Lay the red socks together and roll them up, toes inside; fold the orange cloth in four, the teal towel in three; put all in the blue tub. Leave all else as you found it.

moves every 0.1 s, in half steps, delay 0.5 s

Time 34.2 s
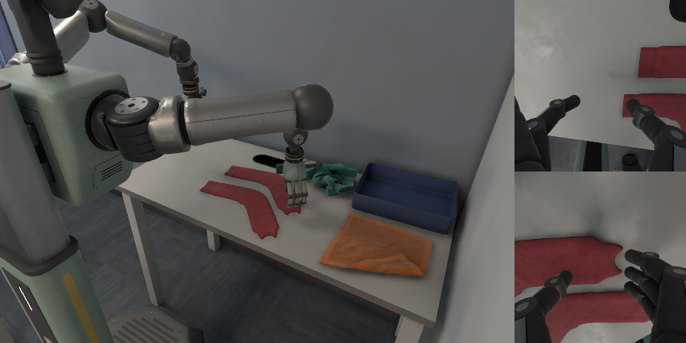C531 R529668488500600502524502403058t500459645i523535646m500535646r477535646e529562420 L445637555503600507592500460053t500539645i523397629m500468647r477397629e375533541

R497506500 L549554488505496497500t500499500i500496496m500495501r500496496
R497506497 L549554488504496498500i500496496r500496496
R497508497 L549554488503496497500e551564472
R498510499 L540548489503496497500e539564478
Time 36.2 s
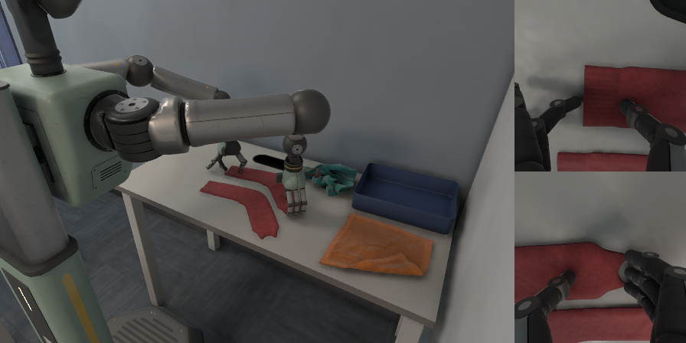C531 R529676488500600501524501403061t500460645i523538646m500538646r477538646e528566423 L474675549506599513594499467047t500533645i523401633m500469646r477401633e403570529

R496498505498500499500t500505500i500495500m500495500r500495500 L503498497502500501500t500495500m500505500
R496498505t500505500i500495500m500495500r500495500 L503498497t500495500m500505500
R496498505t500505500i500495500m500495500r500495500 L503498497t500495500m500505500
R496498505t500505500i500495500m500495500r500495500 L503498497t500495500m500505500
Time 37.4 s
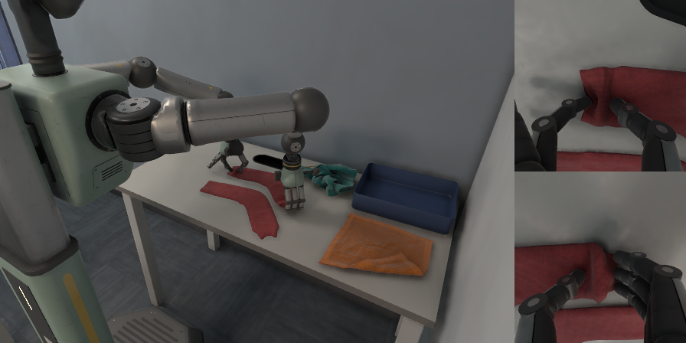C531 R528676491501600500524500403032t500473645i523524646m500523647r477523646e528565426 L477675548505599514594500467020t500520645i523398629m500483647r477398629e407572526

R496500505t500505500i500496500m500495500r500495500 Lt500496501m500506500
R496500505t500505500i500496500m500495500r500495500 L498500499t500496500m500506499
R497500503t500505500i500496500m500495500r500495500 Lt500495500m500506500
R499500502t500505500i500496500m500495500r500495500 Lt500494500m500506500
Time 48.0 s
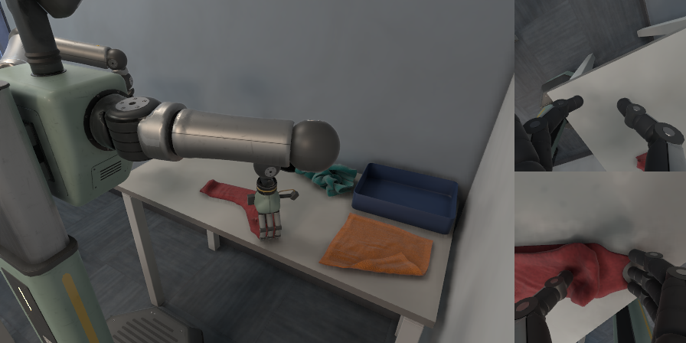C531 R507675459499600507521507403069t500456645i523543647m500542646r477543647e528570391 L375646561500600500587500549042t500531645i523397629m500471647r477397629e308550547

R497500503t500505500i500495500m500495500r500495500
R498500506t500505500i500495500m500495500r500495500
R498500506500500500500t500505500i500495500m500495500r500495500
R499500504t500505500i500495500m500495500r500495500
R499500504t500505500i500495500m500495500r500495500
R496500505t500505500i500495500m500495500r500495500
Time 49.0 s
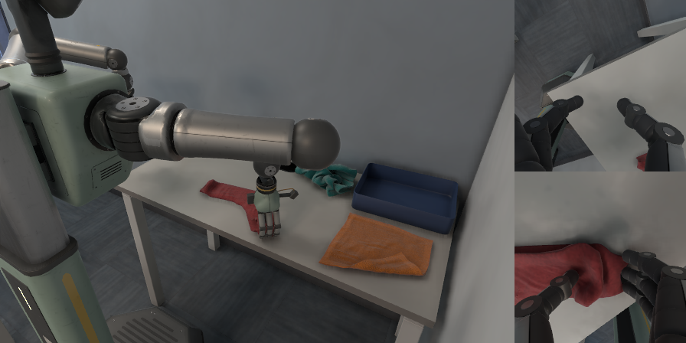C531 R507675460499600506521506403051t500464645i523534647m500533647r477535646e528570393 L375646561500600500587500549042t500531645i523397629m500471647r477397629e308550547

R496500507t500505500i500495500m500495500r500495500
R496500507498500499500t500505500i500495500m500495500r500495500
R496500507t500505500i500495500m500495500r500495500e504490527
R496500507497500500500t500505500i500495500m500495500r500495500e502494523
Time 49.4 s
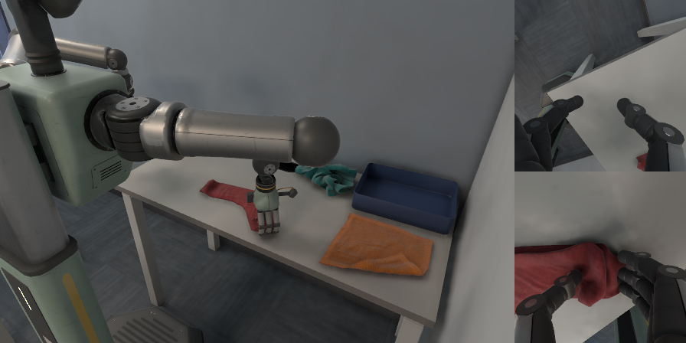C531 R506675462499600506522506403039t500470645i523528647m500527647r477529646e529569396 L375646561500600500587500549042t500531645i523397629m500471647r477397629e308550547

R496500507t500505500i500495500m500495500r500495500e503500518
R498502506t500504500i500495500m500495500r500495500e503500515
R497502503t500504500i500495500m500495500r500495500
R497502503t500504501i500495500m500495500r500495500
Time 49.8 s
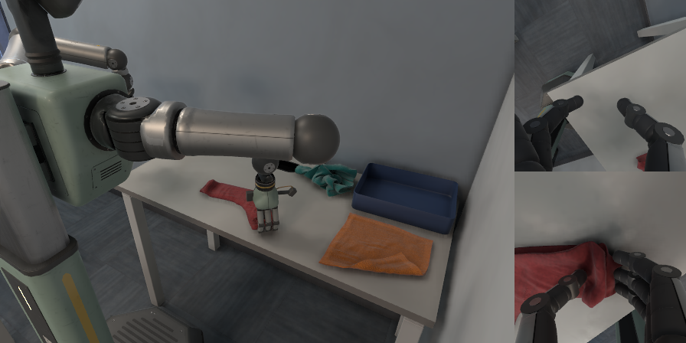C531 R506675464500600505522505402029t500476645i523523647m500522647r477524646e529569399 L375646560500600500587500549042t500531645i523397629m500471647r477397629e308550547

R497502503i500495500m500495500r500495500
R499502502t500503501i500495500m500495500r500495500
R500502500t500504500i500495500m500495500r500495500
R498502499498500499500t500504500i500495500m500494500r500495500
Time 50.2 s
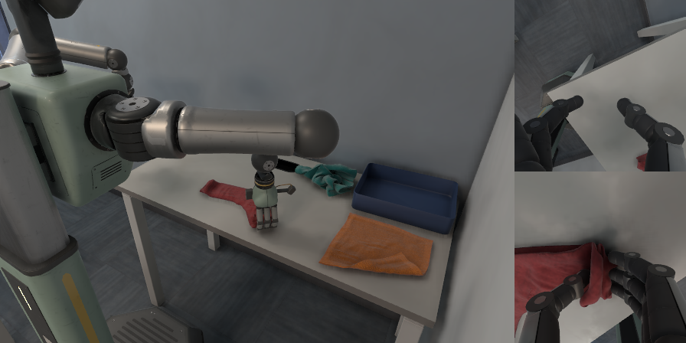C531 R505675466499600504522504402017t500482644i523517647m500517647r477518646e529568402 L375646561500600500587500549042t500531645i523397629m500471647r477397629e308550547

R498502499t500504500i500494500m500494499r500495500
Rt500499500i500494500m500493499r500495500
Rt500499500i500494500m500492499r500494500
R500504497i500493500m500492499r500494500
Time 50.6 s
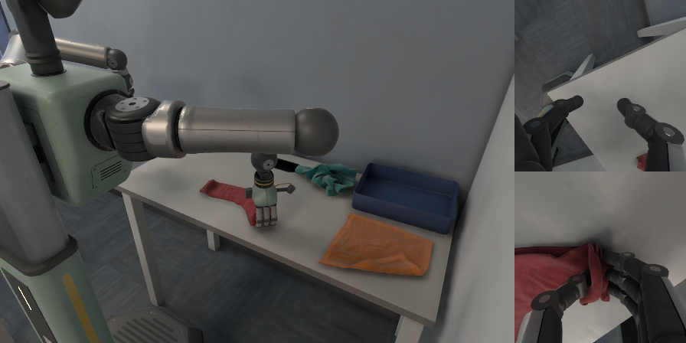C531 R505675467499600504521504402008t500486645i523512647m500512647r477513647e530568403 L375646561500600500587500549042t500531645i523397629m500471647r477397629e308550547

Ri500494499m500491498r500494499
Rt500502500i500497499m500495498r500498499
Rt500507498i500496498m500493497r500497498
Rt500512495i500494496m500490495r500495497
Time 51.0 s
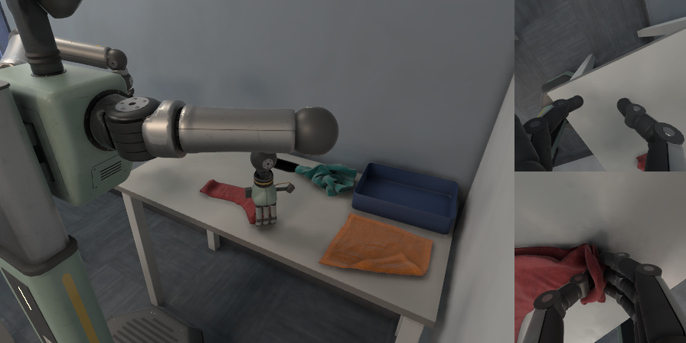C531 R505675467500600504521504402005t500487645i523507647m500509648r477508647e530568404 L375646561500600500587500549042t500531645i523397629m500471647r477397629e308550547

Rt500517492i500491495m500487494r500492496
Ri500492496
R500500497496500499500
R500484500481500498500
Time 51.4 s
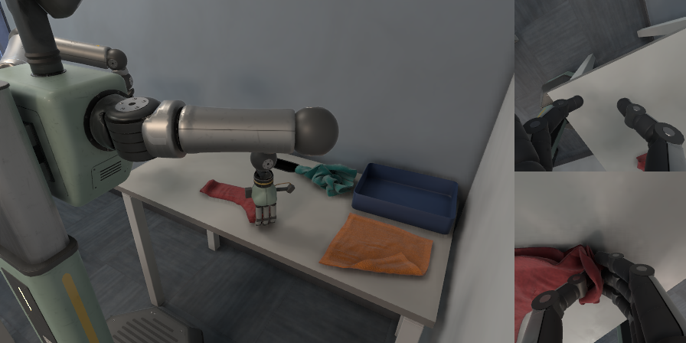C531 R505675467500600504521504402004t500485645i523502647m500507648r477504647e530568404 L375646561500600500587500549042t500531645i523397629m500471647r477397629e308550547

R498468509468500495500
R496458527458502491500t500516493e487466645
R490460541454504490500e466454674
R487470551454504490500e443450683
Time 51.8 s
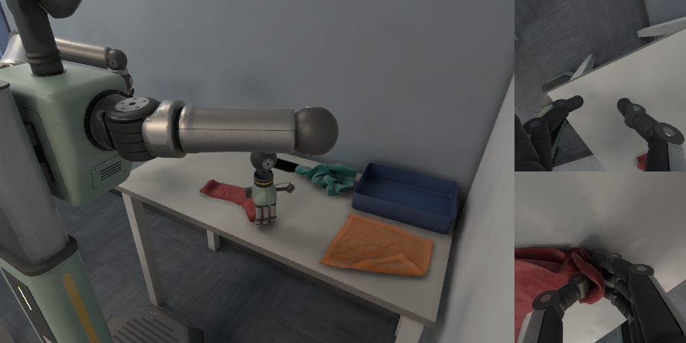C531 R505675467500600501521501402003t500487645i523499645m500508648r477501645e530568405 L375646560500600500587500549042t500531645i523397629m500471647r477397629e308550547

R487484557457504493500e420464680
R487502557464504494500e410486657
R490516554471504494500e408508634
R491528539484502497500e426518594
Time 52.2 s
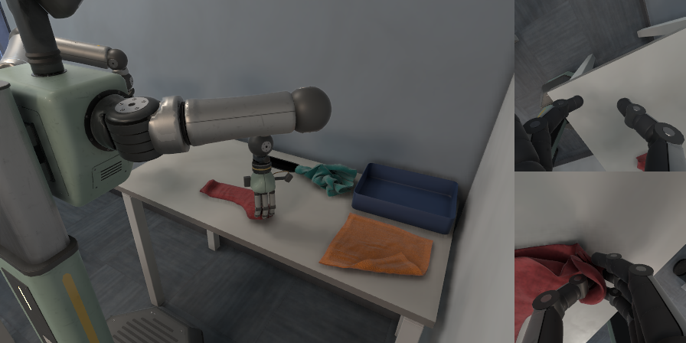C531 R504667473506595471519470406003t500488644i523499645m500508649r477499644e526561432 L375646561500600500587500549042t500531645i523397629m500471647r477397629e308550547

R496532527i500495498m500486494r500498499e455518551
R498520519510500500500t500507496i500503499m500493495r500504500e487500513
R499504514519500502500t500496499i500514500m500505497r500515502e515486481
R499496514523500503500t500489501i500518501m500511498r500521503e531488466
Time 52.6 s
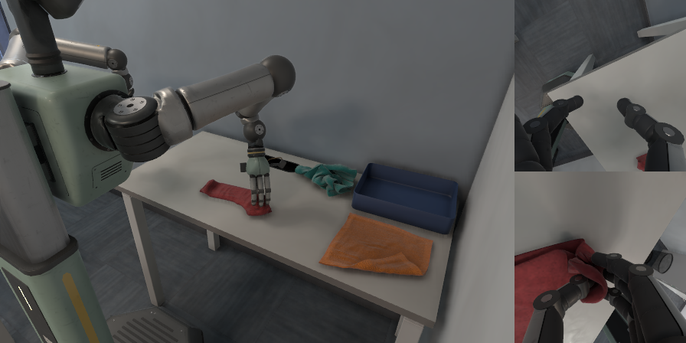C531 R502668483509585449514448416003t500488644i523499645m500509649r477499644e508557465 L375646561500600500587500549042t500531645i523397629m500471647r477397629e308550547

R497496516525500505500t500487502i500519501m500512499r500520502e529486464
R499496517525500505500t500489502i500514501m500510500r500513501e528486463 L501500498
R497496516523500503500t500495501i500506500m500504500r500505500e533500457
R497496516523500503500e535510454
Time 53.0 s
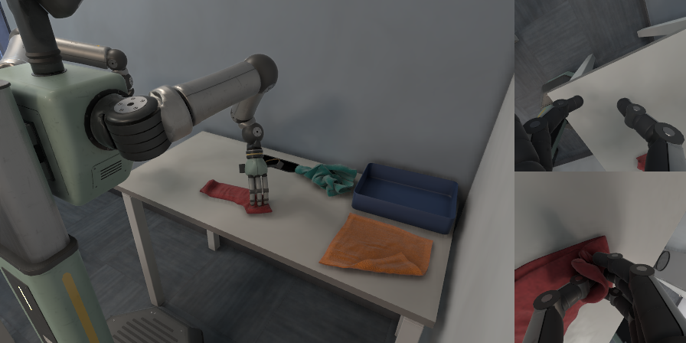C531 R501672489508588454515453413007t500488643i523507645m500512647r477506645e504557469 L375646561500600500587500549042t500531645i523397629m500471647r477397629e307550547

R498494512523500503500t500498500i500501500m500501500r500501500e532504454
R501478508524500502500t500495500i500505500m500504500r500505500e532492449
R501462498526500503500
R504454480527500504500e546492400
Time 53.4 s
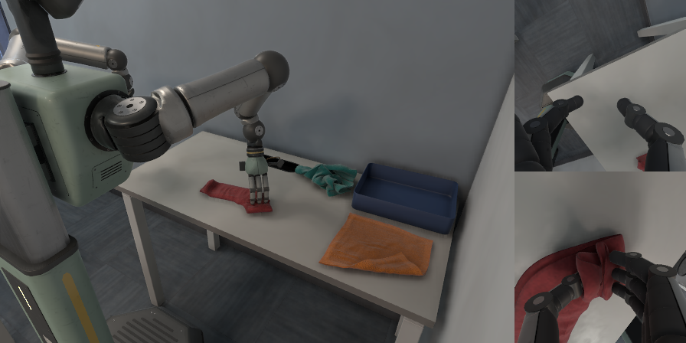C531 R500672493505595470516470406028t500477645i523522646m500522647r477522647e511555461 L375646561500600500587500549042t500531645i523397629m500471647r477397629e308551547

R507454457527500504500m500502500e545502382
R510468431516498503500
R512484416
R513492412500498500500
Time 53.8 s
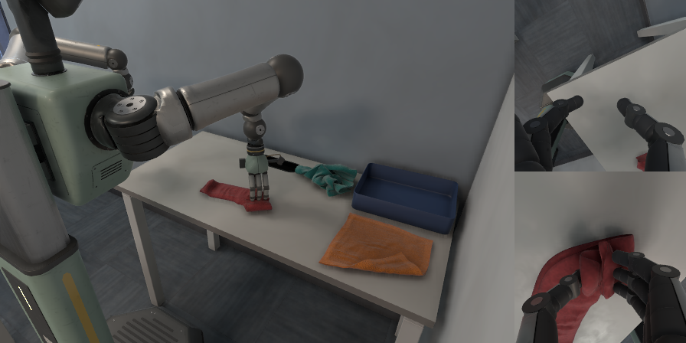C531 R500667495503599485516485402034t500473645i523525646m500525647r477525647e519553448 L375646561500600500587500549042t500531645i523397629m500471647r477397629e308550547

R512494419
R509494435
R507496454
R502498476
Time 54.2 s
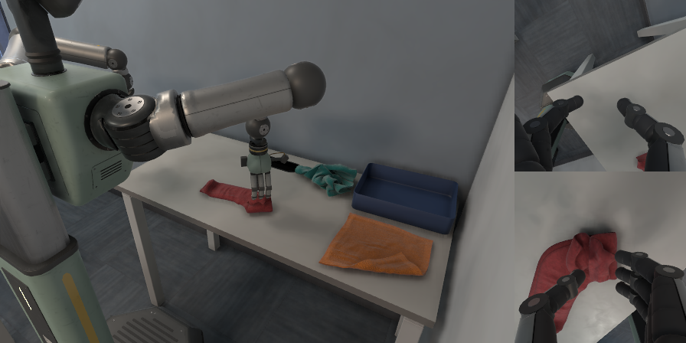C531 R502661483501600498518498402037t500472645i523527646m500527647r477527647e527553424 L375646560500600500587500549042t500531645i523397629m500471647r477397629e308550547

hold
hold
hold
R499500502502498501500
